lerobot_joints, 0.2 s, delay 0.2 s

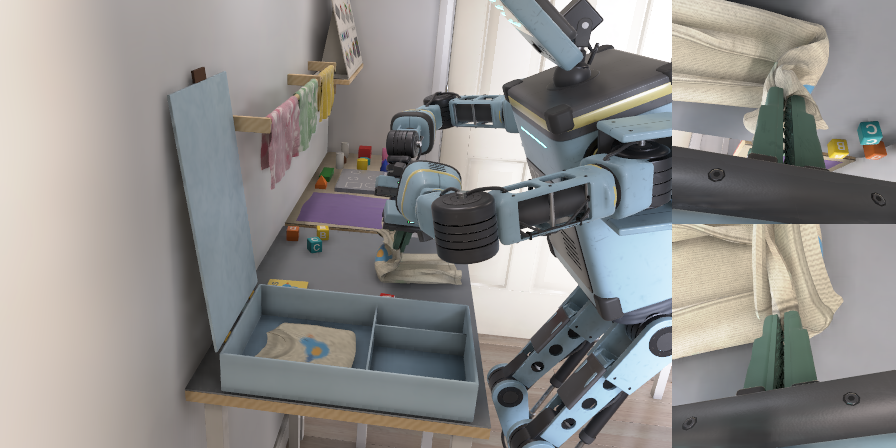R joints 99 56 -89 124 -97 60 -28, 414 -147 90, 7 43 -90, 99 6 11, 3. L joints 104 25 -94 115 -111 62 5, 414 -28 92, 12 -42 -90, 99 5 11, 4. Torso joints 430. Base. Camera 573 1206 648, -1 -92 -38, -100 0 4
{"right_j1.pos": 99.2, "right_j2.pos": 55.8, "right_j3.pos": -89.1, "right_j4.pos": 124.1, "right_j5.pos": -97.3, "right_j6.pos": 60.1, "right_j7.pos": -27.8, "right_grip.pos": 3, "left_j1.pos": 103.9, "left_j2.pos": 25.0, "left_j3.pos": -94.2, "left_j4.pos": 115.4, "left_j5.pos": -110.7, "left_j6.pos": 62.0, "left_j7.pos": 5.3, "left_grip.pos": 3, "t1.pos": 429.7, "forward.pos": 0.0, "left.pos": 0.0, "turn_left.pos": 0.0}

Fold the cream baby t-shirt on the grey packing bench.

{"right_j1.pos": 97.5, "right_j2.pos": 59.2, "right_j3.pos": -89.5, "right_j4.pos": 132.2, "right_j5.pos": -104.3, "right_j6.pos": 59.2, "right_j7.pos": -22.1, "right_grip.pos": 4, "left_j1.pos": 103.0, "left_j2.pos": 24.2, "left_j3.pos": -95.3, "left_j4.pos": 122.0, "left_j5.pos": -117.8, "left_j6.pos": 64.7, "left_j7.pos": 13.3, "left_grip.pos": 5, "t1.pos": 429.7, "forward.pos": -0.1, "left.pos": 0.2, "turn_left.pos": 0.0}
